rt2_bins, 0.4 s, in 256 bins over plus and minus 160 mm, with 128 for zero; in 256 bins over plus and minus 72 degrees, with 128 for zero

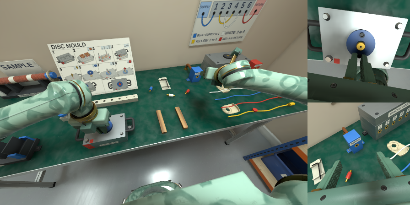R 553 -389 172, 76 -32 -56, -39 -92 -2, 77. L 399 153 88, 0 0 -100, -11 -99 0, 9. Base. Head -12 51. Camera 184 -16 487, 62 -13 -78, -21 -98 0

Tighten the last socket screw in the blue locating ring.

0 128 128 128 128 128 128 76 129 131 128 128 128 65 254 128 128 128 128 128
